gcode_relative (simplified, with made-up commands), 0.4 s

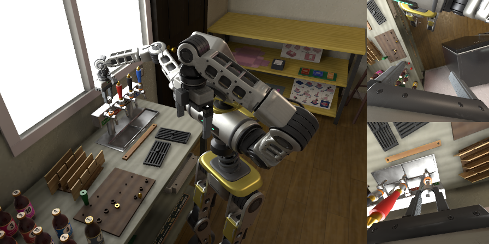R 243 -676 297, 0 0 -100, 88 47 0, 30. L 280 136 643, 0 0 -100, 0 100 0, 110. Base. Camera 665 661 1124, -45 -67 -59, -82 57 -1

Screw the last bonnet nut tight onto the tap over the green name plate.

T1 G91 G1 X-0.1 Y-0.3 Z-9.7 A0.0 B0.0 C0.0 S0.2
